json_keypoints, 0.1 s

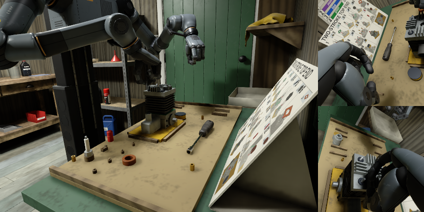R 431 -77 191, -3 1 -100, 41 91 0, 3, tips 17 32 108, 25 60 110, 6 43 75, -13 40 66. L 499 179 240, -1 0 -100, -73 68 0, 6, tips 18 -30 107, 25 -62 108, 6 -44 74, -13 -40 66. Base. Camera 848 -650 301, -53 81 -26, 84 54 -5
{"right": {"points": [434.2, -78.0, 311.1, 426.0, -87.6, 191.3, 435.5, -66.4, 191.1], "thumb": [17.1, 31.8, 107.7], "index": [25.1, 59.7, 109.5], "middle": [5.6, 43.4, 74.8], "ring": [-13.1, 40.3, 66.2]}, "left": {"points": [499.9, 179.3, 360.3, 489.8, 187.7, 240.4, 508.7, 170.0, 240.3], "thumb": [17.6, -30.5, 106.7], "index": [25.4, -62.2, 108.0], "middle": [5.6, -43.7, 73.9], "ring": [-13.1, -40.4, 65.9]}, "base": [0.0, 0.0, 0.000]}

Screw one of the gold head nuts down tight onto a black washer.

{"right": {"points": [440.7, -125.9, 318.0, 435.3, -134.9, 198.0, 441.9, -114.9, 198.1], "thumb": [17.1, 33.6, 107.8], "index": [24.8, 58.1, 109.0], "middle": [5.6, 43.4, 75.0], "ring": [-13.1, 40.4, 66.7]}, "left": {"points": [476.2, 156.4, 310.7, 463.3, 162.7, 190.8, 488.5, 149.7, 190.7], "thumb": [17.6, -28.3, 107.9], "index": [25.5, -63.7, 109.2], "middle": [5.6, -43.7, 75.4], "ring": [-13.2, -39.7, 66.4]}}
